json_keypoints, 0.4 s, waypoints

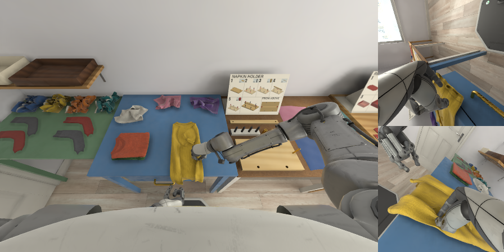R 410 -53 800, 0 0 -100, 9 100 0, 0, tips 17 43 133, 18 58 133, 7 47 76, -11 44 67. L 245 68 806, 82 0 -57, 15 97 21, 20, tips 14 -25 135, 16 -76 136, 7 -47 80, -11 -43 72. Base. Head 0 54. Camera 126 0 1529, 59 0 -81, 0 -100 0
{"right": {"points": [410.4, -52.8, 919.9, 409.1, -62.9, 799.9, 410.9, -43.0, 799.9], "thumb": [17.4, 42.5, 132.6], "index": [18.0, 58.5, 133.5], "middle": [7.2, 46.9, 75.8], "ring": [-10.6, 43.6, 67.4]}, "left": {"points": [146.4, 68.1, 874.5, 247.6, 88.0, 810.0, 241.7, 48.9, 801.4], "thumb": [14.3, -24.9, 134.5], "index": [16.0, -76.0, 135.7], "middle": [7.2, -47.2, 80.3], "ring": [-10.6, -43.1, 71.6]}, "base": [0.0, 0.0, 0.000], "head": [0.001, 0.943]}

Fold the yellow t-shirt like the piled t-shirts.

{"right": {"points": [410.3, -52.0, 922.2, 408.9, -62.2, 802.2, 410.7, -42.1, 802.2], "thumb": [17.4, 54.6, 128.7], "index": [20.1, 47.8, 129.5], "middle": [7.2, 47.1, 70.9], "ring": [-10.6, 44.7, 62.5]}, "left": {"points": [146.2, 68.0, 874.6, 247.4, 87.7, 810.0, 241.6, 49.0, 801.4], "thumb": [14.1, -24.9, 134.5], "index": [15.9, -76.2, 135.7], "middle": [7.1, -46.8, 80.0], "ring": [-10.6, -43.4, 71.3]}, "base": [-0.1, 0.0, 0.000]}
